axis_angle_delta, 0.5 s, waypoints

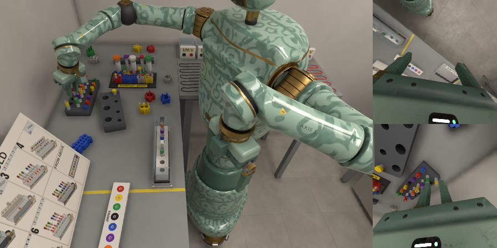R 597 -330 164, 12 -20 -97, 85 53 0, 22. L 356 329 327, 1 0 -100, 0 100 0, 110. Base. Camera 619 559 805, -38 -59 -72, -87 50 5

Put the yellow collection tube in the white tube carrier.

right position: 3.9 -6.9 -4.8; rotation: -0.03 0.01 1.00 10.8
left position: 0.0 0.0 0.0; rotation: -0.05 1.00 0.04 0.5
base: 0.0 0.0 0.0
